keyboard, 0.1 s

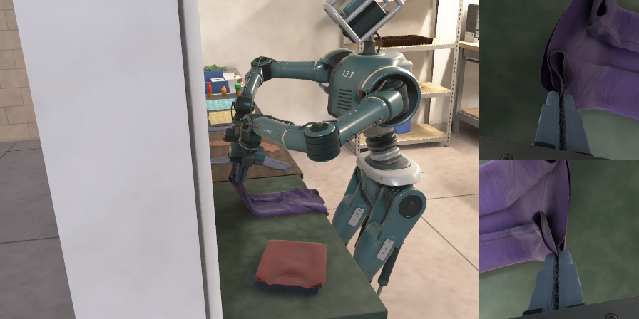R -44 610 1652, -19 95 -26, -97 -22 -10, 3. L -30 609 1504, -26 94 20, 96 23 18, 3. Base. Camera 1555, -2 34 94, 100 5 0

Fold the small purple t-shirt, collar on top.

R> x3 L> x3 B -3 0 0.0
